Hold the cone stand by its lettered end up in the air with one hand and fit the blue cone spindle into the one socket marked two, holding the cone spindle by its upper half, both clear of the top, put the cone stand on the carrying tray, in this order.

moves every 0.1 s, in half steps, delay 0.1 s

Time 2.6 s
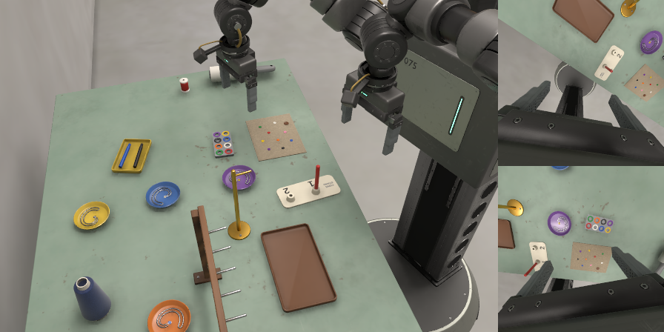C545 R484677488500600500446500584110e492599549 L550662431500600500446500584110e580583375

hold
B495500500
B482500500
B468500500
B463500500
B469500500
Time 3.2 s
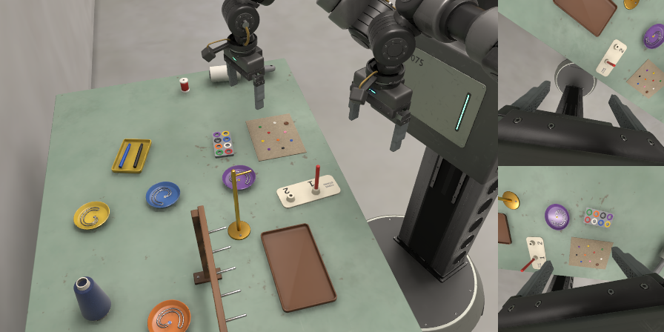C545 R490678492501600501446500584110e497599552 L557662436500600500446500584110e585583379

B483500500
hold
hold
hold
hold
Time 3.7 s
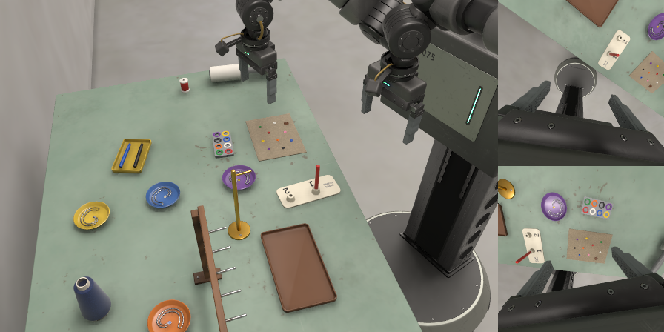C545 R495678496500600500446500584110e504599557 L562663439500600500446500584110e592583383

hold
hold
hold
R500504494500492500500
R508504491500484500500e505488491 L499500499501500501500e511492499
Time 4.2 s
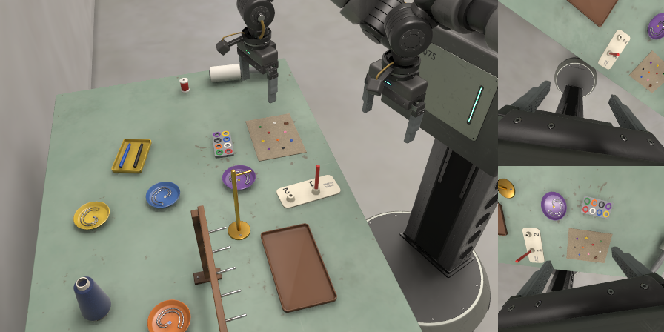C545 R496678496500600500446500584110e504599557 L563662439500600500446500584110e592583383

R515506486500472500500e509480484 L500498497502498504500e517488496
R517508481500464500500e506480481 L497498495503498505500e521488492
R518510476500460500500 L494500492504498504500e513496488
R518510476500458500500 L491500492504498504493
R519510479500458500500 L493500493504498504500
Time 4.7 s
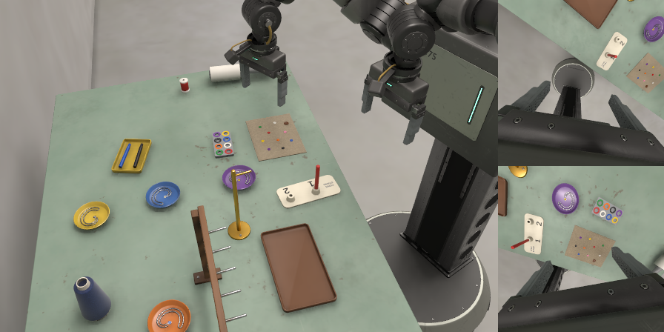C545 R500679492500600500426500567110e505596553 L562662438497600502445496583110e595581382

R519510479499458501497 L495500493503498505486
R520510478499460501500 L497500495503498505500
R519512479500460500497 L497500495503498505493
R519512479500458500500 L494500495504498504500
R519512479500458500500 L494500495504498504493
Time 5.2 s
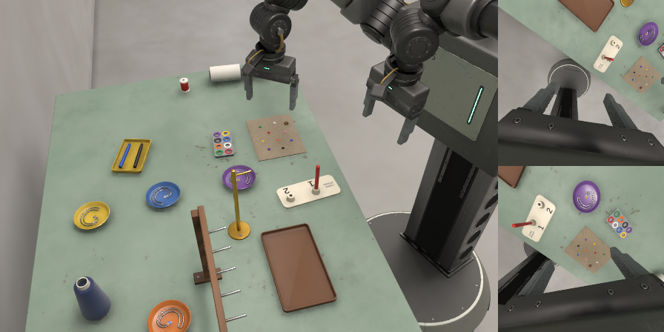C545 R504682487499600500407499538105e504596548 L561662437493600505444492582089e597582379

R520510478500458500500e500492473 L495500493504498504500
R521510479500460500497 L497500495504498504493
R521510479500460500500 L497500495504498504500
R520510480500460500500 L497500495503498505493
R520512480500458500500 L494500495503498505500
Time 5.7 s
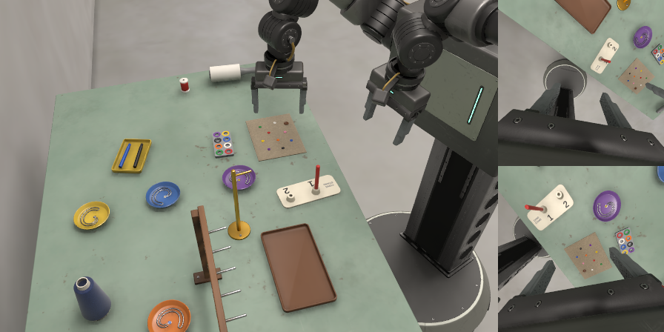C545 R509685482499600500400499504102e503595541 L559662435490599509443487581069e598584375

R520512480499458501496 L494500495503498505493
R521512479500458503500 L496500496504498504500
R521510479501458501500 L497500495504498504493
R521510479500460500500e501494469 L497500495504500504500
R520510480500460500497 L495500493504500504493
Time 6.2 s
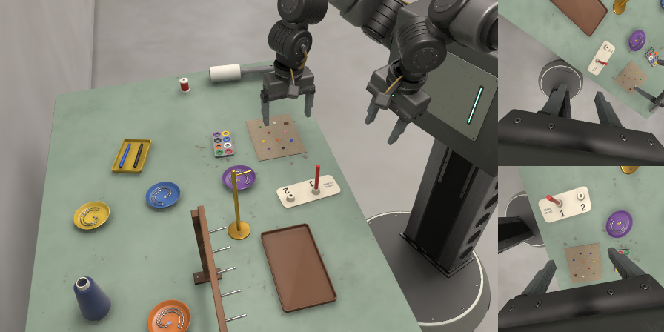C545 R514688477498600500405498469098e502595534 L558662434486598512442482580054e599585372

R522510482500460500500 L496500496504498504500
R522512482500458500500 L496500496503498505493
R522512482500458500500 L496500496503498505500
R522512482501458501497 L497500495504498504493
R523510480501460501500 L497500495504498504500
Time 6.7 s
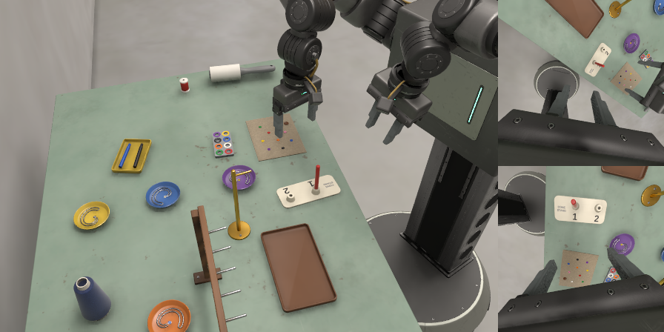C545 R519690472498600500421498439092e502595527 L557662433482597515442477578034e600586368

R523510480500460500500 L497500495504498504495
R523510480500460500500e505498470 L497500495504498504500
R522512482500458500500 L497500497504498504500
R523512483501458501500 L497500497
R524510482501458501500 L497498495503498505500
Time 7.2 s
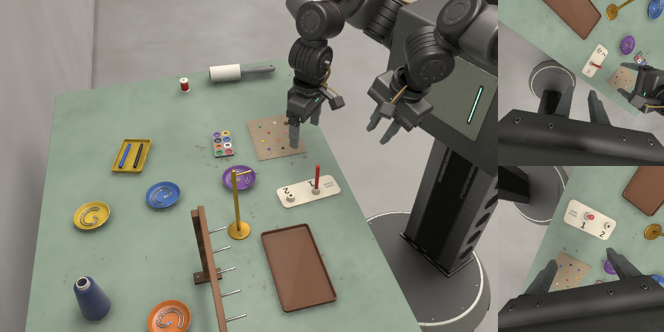C545 R524693468498600500446498416092e502595519 L556662432479596518442473576028e602588365

R524510482500458500500 L497498495503498505500
R524512482500460500500 L497500495504498504497
R523512483500460500500 L497500497504498504500
R523512483500460503500 L497500497504498504500
R524510482501458501500e509500465 L497500497504498504500
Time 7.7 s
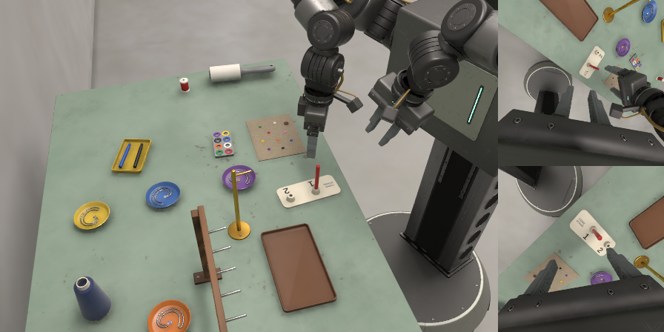C545 R530696463497600499478499403092e503596511 L555662431475595521441468574025e603590362

R526510483501458501500e511500464 L498500496504498504500
R524510482500458500500e509500468 L498500496504498504500
R524512482500460500500 L498498496504498504500
R522512485500462500500 L497500497
R520510486501466501500 L497500497503500503500
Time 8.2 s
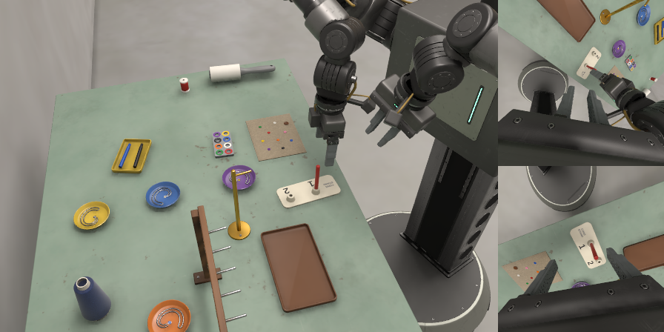C545 R536699459497600499512499401092e505597503 L555662430471593524441464572025e604592359

R516508491501472501500 L497500497502500504500
R512504492500480500500
R507502495 L501500499501498501500
L500500500
R500500500500500500500
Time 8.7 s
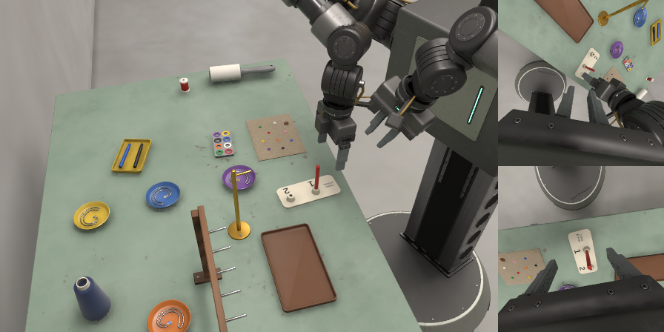C545 R539700457497600499530500405092e506598498 L555662429470592525442461571025e605592358

R500500500
hold
R500510500
R500526500
R500550500
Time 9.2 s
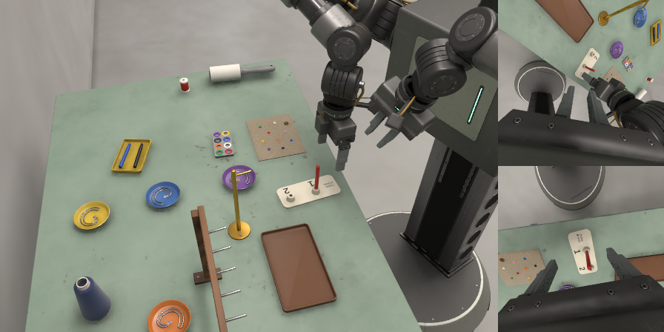C545 R539701457497600499530500405092e506598497 L554662429470592525441461571025e605593357

R501572499500498500500
R501582499e483564456
R501584499e485568457
R500576500e488562465
R500566503
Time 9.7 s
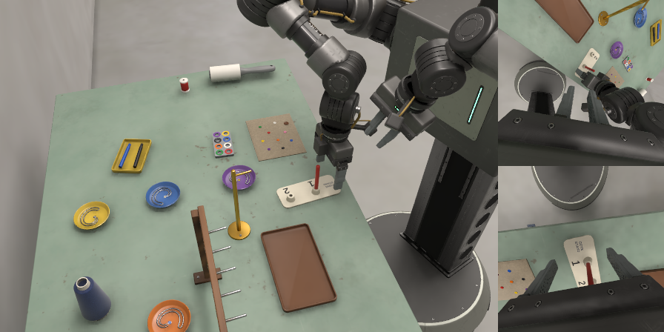C545 R539718456497600499531500405092e502611489 L554662429470592525441461571025e605593357

R500550500
R500536500
R500524500
hold
hold
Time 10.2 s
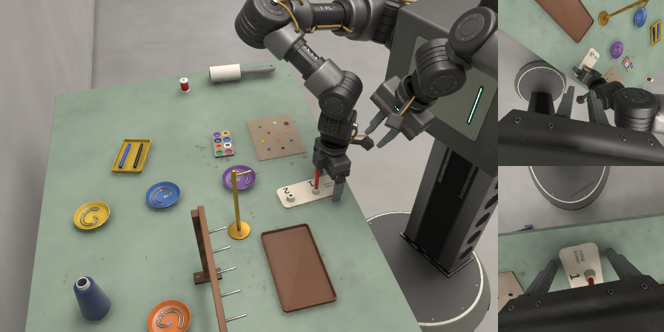C545 R539729456497600499531500405092e500622484 L554662429470592525441461571025e605593357

hold
R500500500500500500490
R500502500500500500460
R500502500500500500460
R500500500500500500460
R500500500500500500460
R500500500500500500490
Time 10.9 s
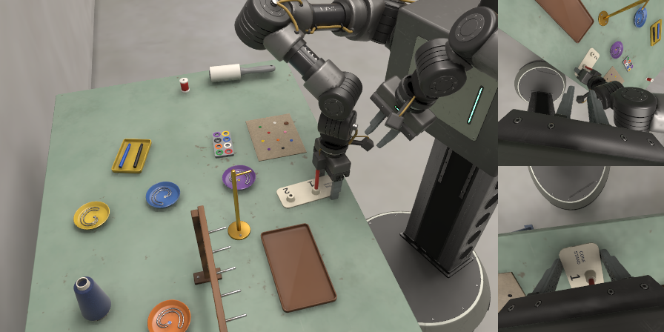C545 R539729457497600499531500405070e500622484 L554662429470592525441461571025e605593357

R500500500500500500490
R500498500500500500490
R500484500
R501464499499502499500 L500498500
R499440492497506497500 L497498497503500503500
R499424483494512492500 L495498493505498507500
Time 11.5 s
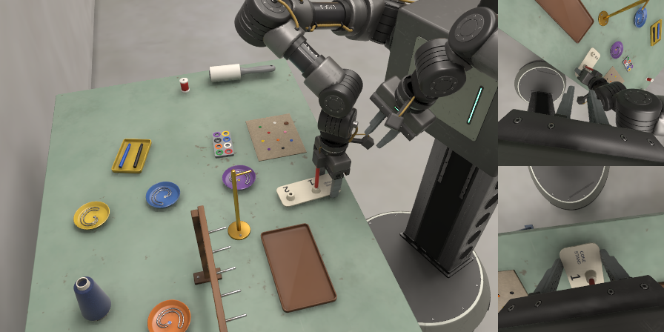C545 R539726456497600499530500405069e500620485 L554662429470592525441461571025e605593357

R498420469491520486500 L491500486509496511500
R497424458489526482500e492458560 L488500484513494512500
R494430452488528481500e493468556 L483500483516494515500
R493432451487530478500e492476554 L485498481516494515500
R496434451487530478500 L485498481516496515500
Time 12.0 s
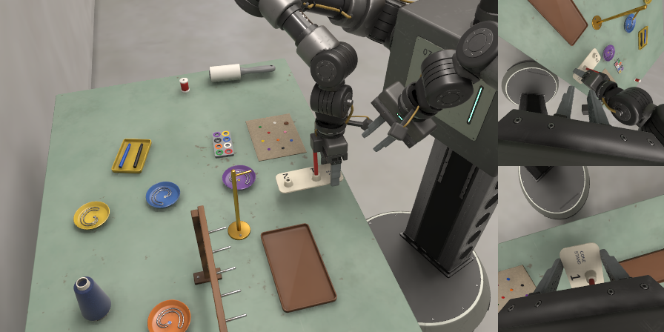C545 R538708449507599491514490401069e500609497 L552662426462587531443451566025e609598351

R496432454489530477500 L485498481516496515500
R496432454490530475500 L485500481516494515500
R494432452490530475500 L485498481516494515500
R494434452493528475500 L485498481515494513500
R494432452493528475500 L485498481516496512500
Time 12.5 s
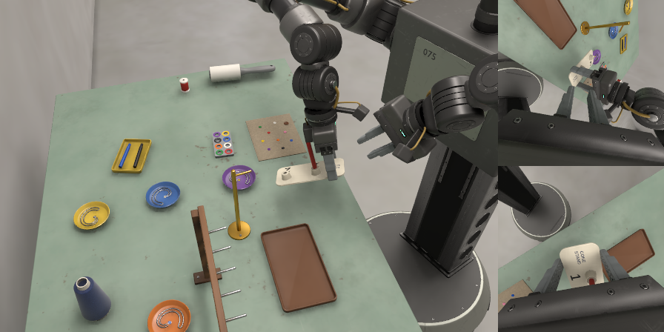C545 R537692437522595479486481403069e497607508 L548662422450577540447436556025e615608341

R496432454494528473500 L485498481518496513500
R494432455494528473500 L485496481518496513500
R495436458496524475500e496502510 L488498484515496513500
R496442462497522476500e498500506 L489498485513496512500
R498454469496516480500e499502501 L491498489510498509500
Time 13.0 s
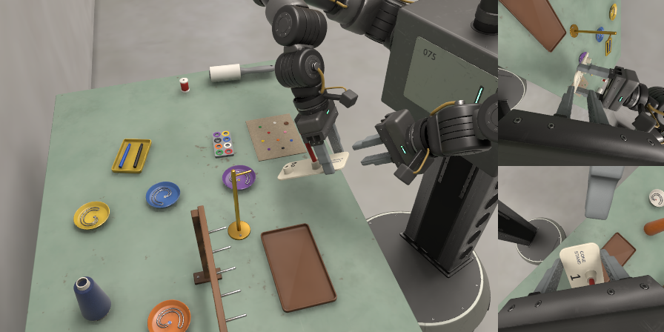C545 R535676426536588468460483410069e496607512 L544661417441565548452424544025e621619334

R499466477498512485500 L492498491509498505500
R498482487
R498494496500504497500
L501500501501500501500
hold
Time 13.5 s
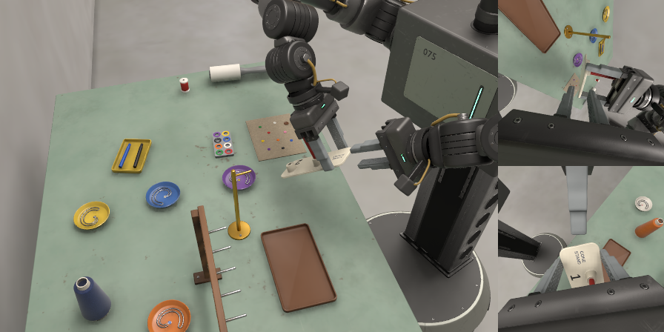C545 R535669421542583463450487414069e496608512 L543661415438559551455420539025e624624331

hold
L490506505
L479516511e475502507
L466528523e455508511
L461536529e446512516
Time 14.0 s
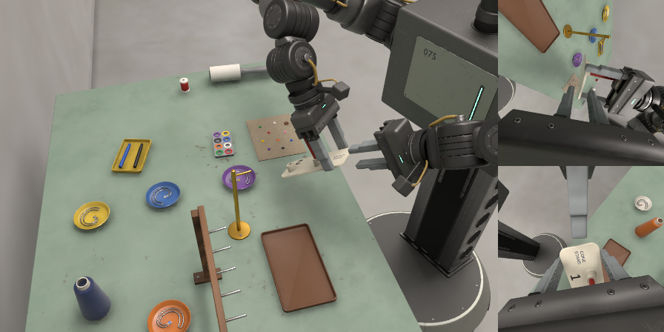C545 R535669421542583463450487414069e496608512 L541662416438559551455419538025e622625331

L461538532
L466530526
L476522518
L484516515
L492508509
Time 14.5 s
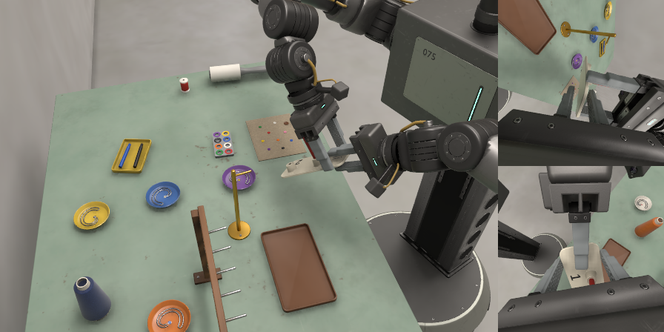C545 R535669421542583463450487414069e496608512 L533670423438559551455419538025e610628335

hold
hold
L500500500500502500475
hold
hold
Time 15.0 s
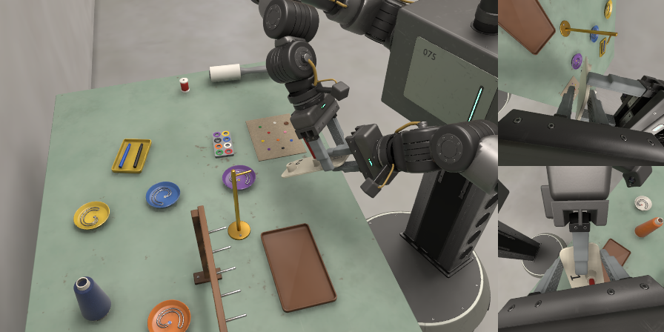C545 R535669421542583463450487414069e496608512 L532671424438559552456419539017e609629336

hold
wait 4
R499498501500500500521
hold
hold
hold
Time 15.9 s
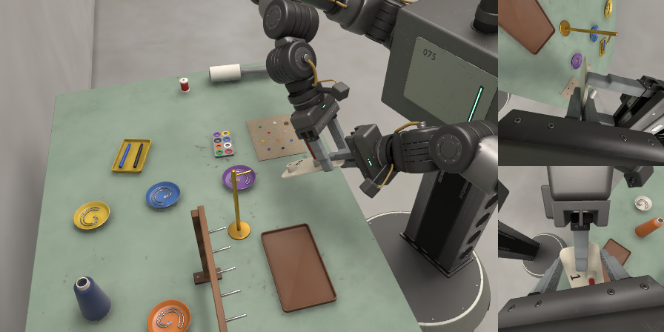C545 R535669421542583463450487414077e496608512 L532671424438559552456419539004e608629336

hold
hold
R497492503 L505506497
R492480509 L512518492
R483466517 L520534486500498500500
R476454521 L524544482
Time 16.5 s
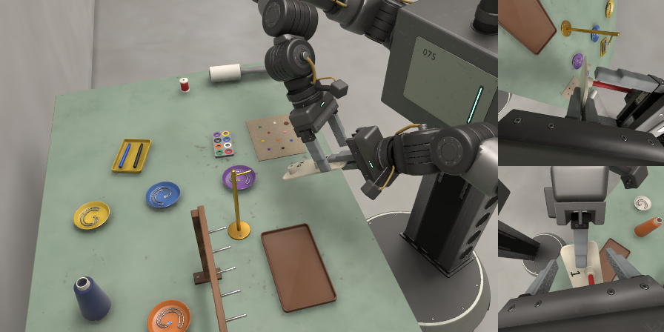C545 R534667422542583463450487414090e496607513 L533673423438559552456419539004e609630335

R476452521 L527546481
R478460518 L523540483
R487474512 L516526491
L507512495
hold
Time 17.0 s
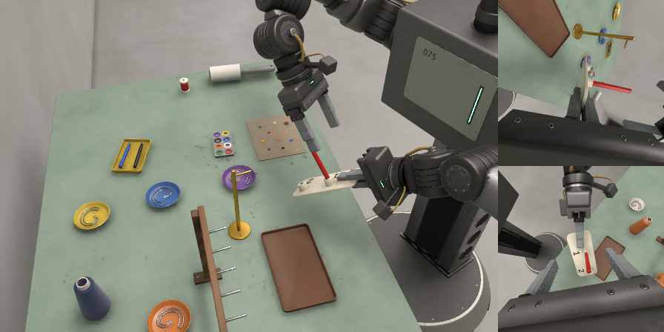C545 R529658426542583463450486415090e497603519 L538682419438559551455419538004e615639331

hold
R500500500
hold
B508500500
B522500500
B538500500
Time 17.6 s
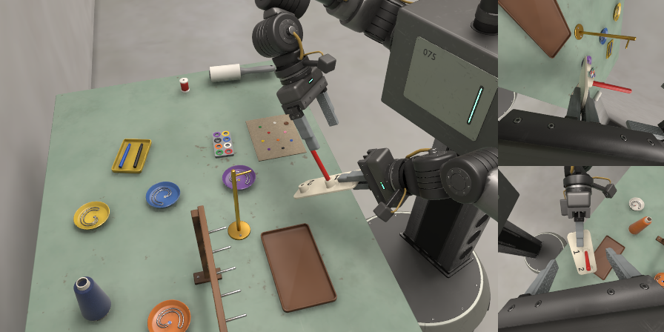C545 R528657427541583463450486414090e497603518 L538682419437559551455419539004e614639331

B550500500
B557500501
B559500501
B555500501
B549500500
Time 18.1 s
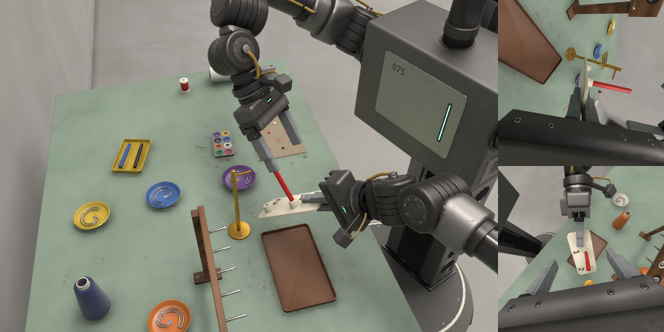C545 R506658412542583463450487414090e475603505 L516683404438559551455419538004e593639317

B537500500
B523500500
hold
hold
hold
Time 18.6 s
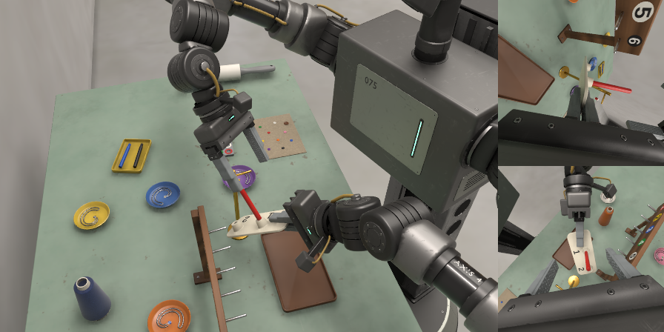C545 R492658403542583463450487414090e461603495 L501683395438559551455419538004e579639308

hold
hold
hold
hold
hold
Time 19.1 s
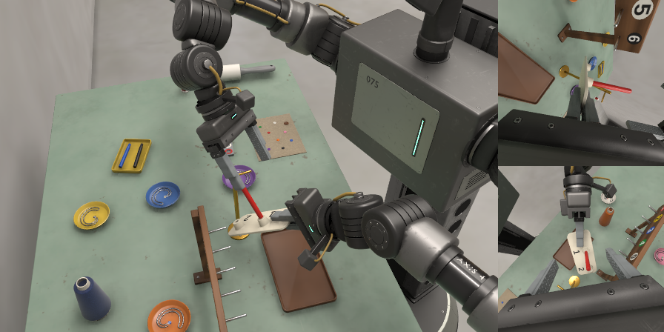C545 R492658403542583463450487414090e462603496 L502683396438559551455419538004e579639308

hold
hold
R485510516506504500500 L501498499503500500500
R472518537511510499497 L504496498507500501500
R453530565518518500500 L507492498513498501500
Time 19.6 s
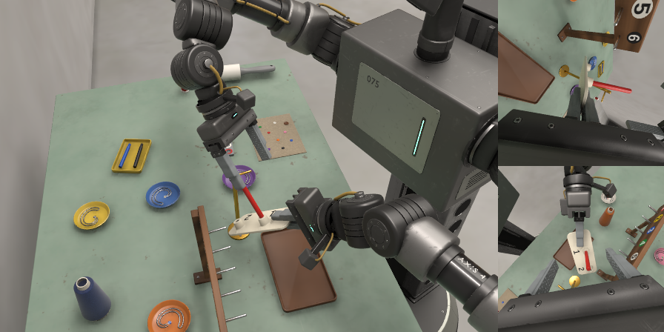C545 R492658404542583463450488415090e462603496 L502682396438559551455419538004e579639308

R438540582524524500490 L507490498518498500500
R429548589528526501500 L508490499520498502500
R425550591530528502489e500498545 L508490497520498502500
R425550588529528504500e502496540 L510490495520498502500
R425548588527528505489 L510488495521498500500
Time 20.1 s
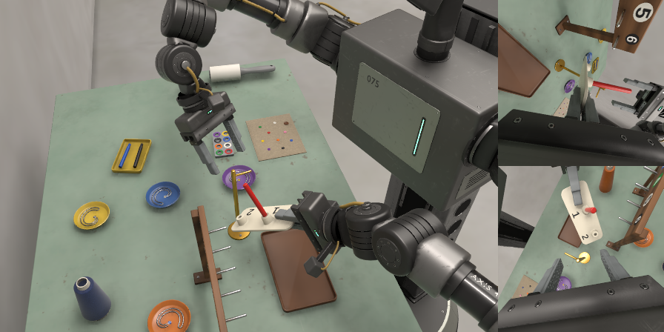C545 R478668423535589473434503425065e460605507 L504680395436551558455415526004e586645305

R423550587527528505500 L511488496521500500500
R419552586527530505489 L510488498520500499500
R417554582527532505500 L510490495520500499500
R416554580527532508489e498508509 L510490495521498500500
R417554579526532510500e497508503 L510488495521500500500
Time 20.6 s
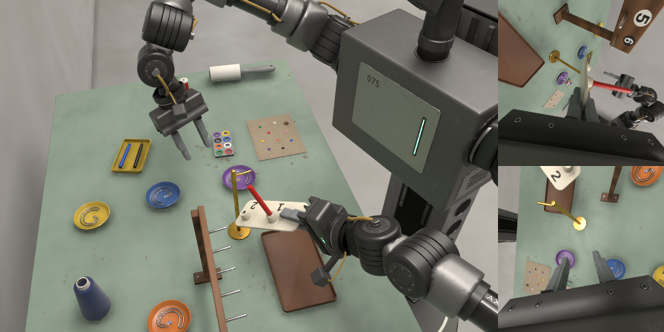C545 R459680443527595485418515445043e460607514 L506678394436541565454412511004e593650303

R414554576526532513490e494510500 L510488495521500500500
R414554573525532511500e490518494 L510488495521500500500
R410558575525532511497e488522489 L510488495521500500500
R409558569523532513500e488524487 L510488495521500500500
R408558568524534516500e486526480 L510488495521500500500
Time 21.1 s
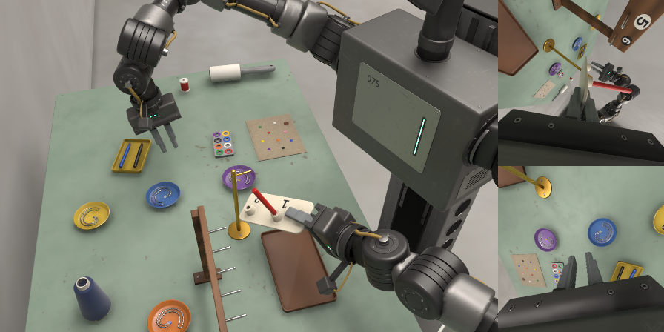C545 R439693462518598499406517472019e458610514 L509675393436530571454411496004e600656302

R409556564522534517500 L510488495521502500500
R409558564522534517500 L511488494521502500500
R413554556519530517500 L510488495520502499500
R419550549518528516500 L510490495517500499500
R436538536514522515500 L507492495514500499500
